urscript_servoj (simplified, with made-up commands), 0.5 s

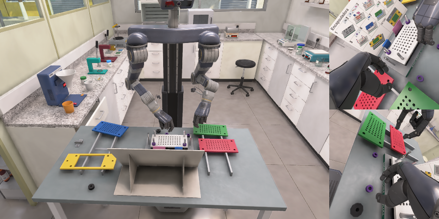R joints -30 -29 3 119 28 -63 -48, 232 -42 63, 0 -1 -100, 36 93 -1, 34, tips 15 22 124, 24 71 125, 6 72 125, -10 40 66, -21 39 59. L joints 8 -35 0 135 24 -71 -41, 274 156 133, 0 0 -100, -86 50 0, 29, tips 16 -25 124, 24 -69 126, 7 -69 125, -10 -40 66, -22 -39 59. Torso joints 743. Base. Camera 1283 -4 854, -85 -4 -52, -3 100 -2
right: servoj([-0.5292, -0.5070, 0.0555, 2.0795, 0.4810, -1.1045, -0.8317])
right: rq_move(165)
right: set_thumb([0.015, 0.022, 0.124])
right: set_index([0.024, 0.071, 0.125])
right: set_middle([0.006, 0.072, 0.125])
right: set_ring([-0.010, 0.040, 0.066])
right: set_little([-0.021, 0.039, 0.059])
left: servoj([0.1446, -0.6142, 0.0079, 2.3528, 0.4191, -1.2324, -0.7139])
left: rq_move(177)
left: set_thumb([0.016, -0.025, 0.124])
left: set_index([0.024, -0.069, 0.126])
left: set_middle([0.007, -0.069, 0.125])
left: set_ring([-0.010, -0.040, 0.066])
left: set_little([-0.022, -0.039, 0.059])
set_torso([0.743])
set_base([0.000, 0.000, 0.0000])

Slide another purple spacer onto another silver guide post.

right: servoj([-0.5330, -0.5063, 0.0579, 2.0262, 0.5034, -1.0620, -0.8659])
right: set_thumb([0.015, 0.023, 0.124])
right: set_middle([0.006, 0.071, 0.125])
right: set_little([-0.021, 0.039, 0.060])
left: servoj([0.1446, -0.6127, 0.0073, 2.3518, 0.4184, -1.2326, -0.7131])
left: set_thumb([0.015, -0.024, 0.124])
left: set_ring([-0.010, -0.040, 0.065])
left: set_little([-0.021, -0.039, 0.059])
set_base([0.000, 0.000, 0.0001])
